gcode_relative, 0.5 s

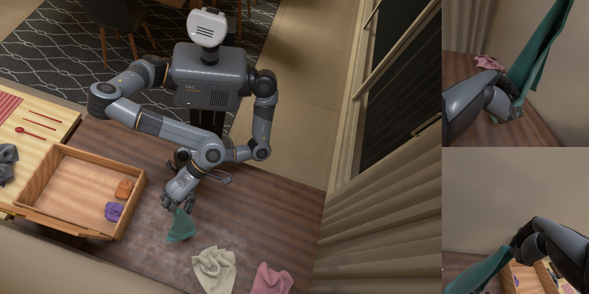R 612 -68 1207, 23 -22 -95, 67 -67 32, 0, tips 17 44 121, 24 57 124, 6 56 124, -13 52 121. L 579 -93 980, 72 -49 -50, -56 -83 1, 21, tips 17 -30 123, 25 -67 125, 6 -68 124, -14 -65 121. Base. Camera 836 21 2074, -45 4 -89, -5 100 8

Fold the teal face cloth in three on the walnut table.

T2 G91 G1 X4.7 Y7.8 Z-1.0 A0.0 B0.0 C0.0 S7.2
T2 M100 (thumb) -0.6 2.9 2.4
T2 M100 (index) 0.3 5.2 0.8
T2 M100 (middle) 0.0 6.3 0.8
T2 M100 (ring) -0.2 7.5 0.1
